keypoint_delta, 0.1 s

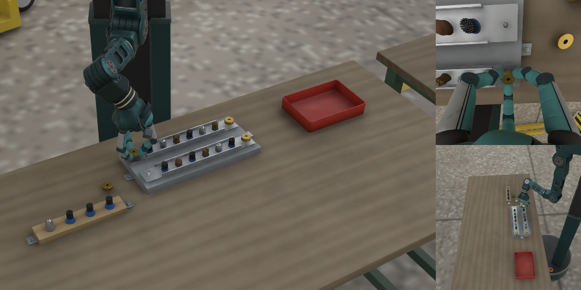R -171 1186 1440, 0 100 0, -100 0 2, 19, tips 0 -17 152, 15 9 152, -16 9 152. Base. Camera 1229, 2 63 78, 100 -4 0

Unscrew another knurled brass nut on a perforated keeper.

R499500500506499501497500500t500499500i501500500m499500500
